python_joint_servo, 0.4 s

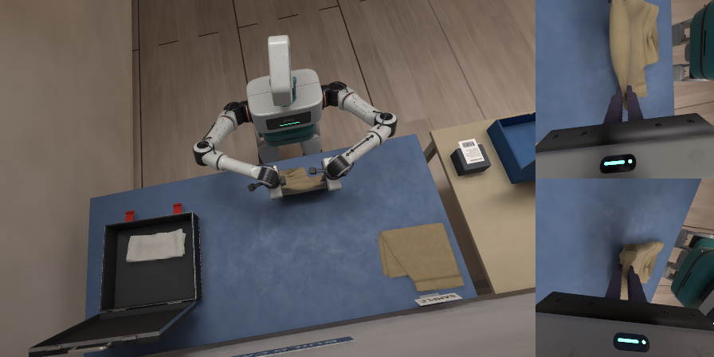R joints 119 27 -97 85 -54 96 -31, 437 -90 152, -13 14 -98, -99 -1 13, 12. L joints 112 28 -88 83 119 -102 -29, 447 100 152, -13 -14 -98, -99 -1 13, 10. Torso joints 192. Base. Camera 948 -62 1556, -38 -5 -92, 15 98 -12
right.servo_j([2.083, 0.479, -1.701, 1.487, -0.941, 1.668, -0.537])
right.gripper.move(0.012)
left.servo_j([1.958, 0.493, -1.530, 1.454, 2.083, -1.773, -0.499])
left.gripper.move(0.010)
torso.move(0.192)
base.move(0.000, 0.000, 0.000)

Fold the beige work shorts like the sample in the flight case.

right.servo_j([2.161, 0.501, -1.658, 1.535, -0.944, 1.684, -0.492])
right.gripper.move(0.007)
left.servo_j([2.028, 0.511, -1.482, 1.506, 2.079, -1.793, -0.450])
left.gripper.move(0.005)
